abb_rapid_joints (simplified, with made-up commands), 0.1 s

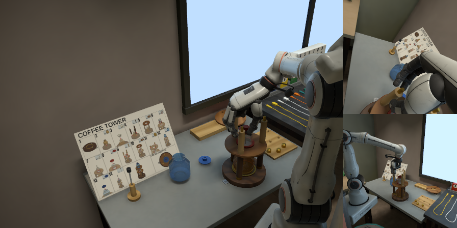R joints 54 -11 119 11 95 -132, 367 -192 269, 0 4 -100, 77 64 3, 32, tips 21 40 176, 34 93 178, 9 93 178, -14 58 90, -31 56 81. Torso joints 396. Base. Camera -84 663 935, 59 -62 -52, -75 -66 -7
MoveAbsJ [54.3,-10.5,119.4,10.5,94.9,-132.3], v10, fine, tool0;
g_MoveTo 31.8;
Set_thumb [21.2,39.8,176.4];
Set_index [33.6,93.1,178.0];
Set_middle [8.8,92.8,177.6];
Set_ring [-14.5,58.3,89.7];
Set_little [-30.6,56.2,81.4];
Set_torso [396.3];
Set_base [0.0,0.0,0.0];

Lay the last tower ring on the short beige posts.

g_MoveTo 31.7;
Set_thumb [21.4,39.7,176.4];
Set_index [33.6,93.2,177.9];
Set_middle [8.4,93.0,177.6];
Set_ring [-14.5,58.3,92.0];
Set_little [-30.6,56.2,83.4];
